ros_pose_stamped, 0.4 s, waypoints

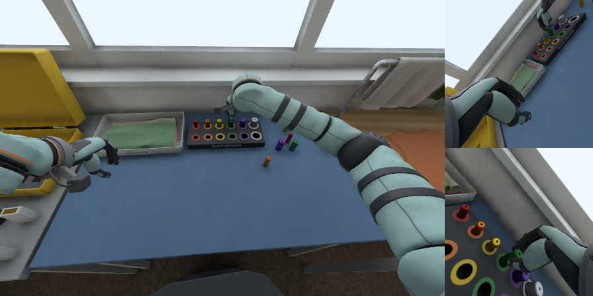R 663 -120 75, 5 0 -100, 100 0 5, 13, tips 13 26 104, 18 52 105, 3 52 106. L 441 207 148, 0 0 -100, -98 17 0, 20, tips 13 -23 105, 18 -55 105, 3 -56 105. Base. Head -8 38. Camera 209 -12 492, 60 -11 -79, -14 -99 4
right_pose: {position: {x: 0.6628, y: -0.1202, z: 0.0754}, orientation: {x: 0.707, y: 0.706, z: 0.017, w: 0.018}}
right_gripper: {position: 0.0134}
right_thumb: {thumb_x: 0.0133, thumb_y: 0.0260, thumb_z: 0.1045}
right_index: {index_x: 0.0181, index_y: 0.0521, index_z: 0.1052}
right_middle: {middle_x: 0.0031, middle_y: 0.0519, middle_z: 0.1059}
left_pose: {position: {x: 0.4409, y: 0.2069, z: 0.1478}, orientation: {x: 0.642, y: -0.766, z: 0.001, w: 0.001}}
left_gripper: {position: 0.0202}
left_thumb: {thumb_x: 0.0129, thumb_y: -0.0229, thumb_z: 0.1045}
left_index: {index_x: 0.0177, index_y: -0.0554, index_z: 0.1051}
left_middle: {middle_x: 0.0034, middle_y: -0.0558, middle_z: 0.1051}
base: {forward: 0.0000, left: 0.0000, turn_left: 0.000}
head: {pan: -0.141, tilt: 0.663}

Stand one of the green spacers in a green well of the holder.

right_pose: {position: {x: 0.6649, y: -0.1224, z: 0.0738}, orientation: {x: 0.707, y: 0.706, z: 0.017, w: 0.017}}
right_gripper: {position: 0.0003}
right_thumb: {thumb_x: 0.0138, thumb_y: 0.0346, thumb_z: 0.1019}
right_index: {index_x: 0.0177, index_y: 0.0477, index_z: 0.1040}
right_middle: {middle_x: 0.0035, middle_y: 0.0476, middle_z: 0.1038}
left_pose: {position: {x: 0.4409, y: 0.2072, z: 0.1478}, orientation: {x: 0.642, y: -0.766, z: 0.001, w: 0.001}}
left_gripper: {position: 0.0204}
left_thumb: {thumb_x: 0.0127, thumb_y: -0.0224, thumb_z: 0.1042}
left_middle: {middle_x: 0.0035, middle_y: -0.0556, middle_z: 0.1054}
base: {forward: -0.0001, left: 0.0001, turn_left: 0.000}
head: {pan: -0.143, tilt: 0.664}
